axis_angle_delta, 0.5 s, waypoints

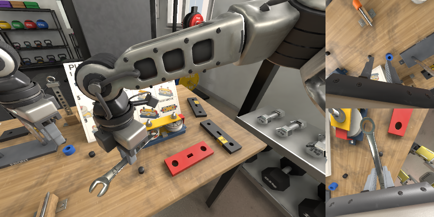R 304 87 104, -1 -1 -100, -59 -80 1, 17. L 349 299 123, 0 0 -100, 42 91 0, 32. Base. Head 0 36. Camera 128 0 379, 81 0 -58, -1 -100 0

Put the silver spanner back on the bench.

right position: -1.6 7.3 -3.3; rotation: 0.02 0.00 1.00 38.8; gripper: 0.0
left position: 0.0 0.0 0.0
base: 0.0 0.0 0.0
head: 0.1 -0.1
